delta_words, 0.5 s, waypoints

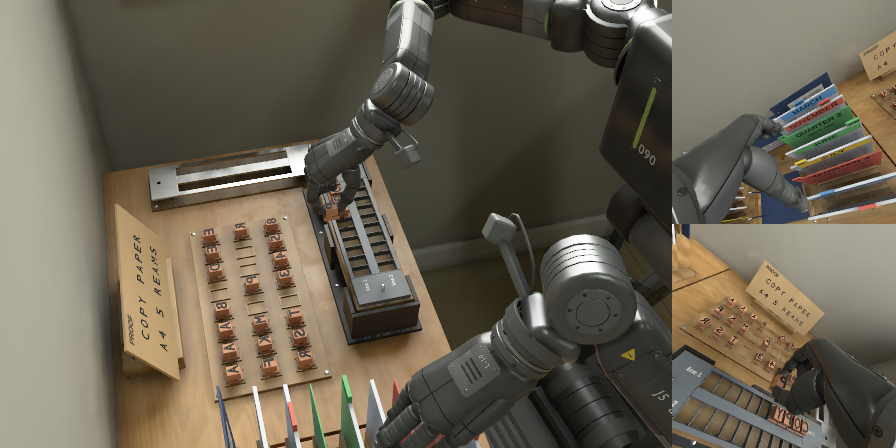R -3 874 808, -1 100 0, -97 -1 -22, 6, tips 16 32 124, 16 61 125, 7 45 63, -10 43 56, -22 42 51. L 106 691 343, 0 100 0, 93 -1 37, 96, tips 15 12 123, 21 -106 124, 4 -106 125, -13 -107 122, -28 -104 102. Base. Camera 1015, 0 75 66, 100 -1 0

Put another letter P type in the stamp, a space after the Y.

R right 28 down 37 away 3 tipright 1 close 6t501511496i502489497m500500500r500500500l501500500 L right 0 tipaway 0 B500500500
